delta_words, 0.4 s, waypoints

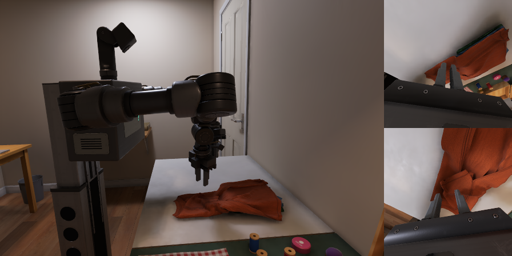R 33 367 813, -1 98 20, 65 16 -75, 33. L 97 307 952, 2 97 -25, 75 -18 -63, 11. Base. Camera 468, 0 18 98, 100 2 0

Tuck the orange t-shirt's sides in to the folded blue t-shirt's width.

R right 82 up 50 near 60 cw 11 tipleft 2 open 1 L up 1 B500500500
